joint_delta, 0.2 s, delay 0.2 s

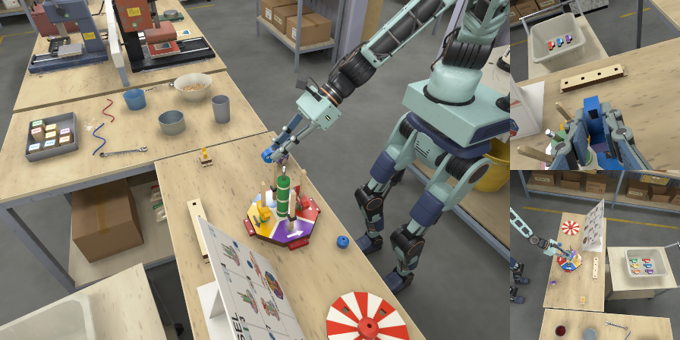R joints -42 33 -44 121 -38 -20 -125, 647 33 207, 75 0 -66, -1 -100 -1, 18. Torso joints 429. Base. Camera 921 620 743, -25 -69 -68, -93 37 -3

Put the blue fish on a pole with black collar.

R471527476506543483485490 B500500500
